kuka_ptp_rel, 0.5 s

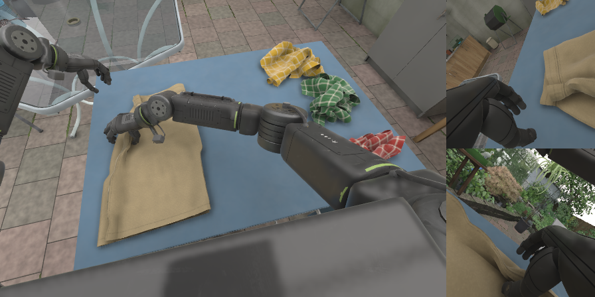R joints 59 2 -79 67 91 -33 -39, 492 218 822, 3 38 -92, 9 92 38, 45, tips 13 11 105, 18 68 105, 3 68 105, -11 68 102, -23 69 92. L joints 62 37 -46 63 78 -70 -33, 655 257 902, 0 -1 -100, -70 71 -1, 30, tips 12 -18 105, 17 -61 105, 3 -61 106, -10 -61 102, -23 -63 92. Torso joints 677. Base. Head -12 60. Camera 120 -12 1330, 48 -10 -87, -21 -98 0

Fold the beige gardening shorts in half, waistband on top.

R: PTP_REL {A1 3.22, A2 -6.31, A3 -2.91, A4 -12.12, A5 7.18, A6 5.18, A7 -3.27}
L: PTP_REL {A1 -0.09, A2 -0.02, A3 -0.02, A4 -0.01, A5 -0.02, A6 0.10, A7 -0.04}
SET_torso({t1 1.0})
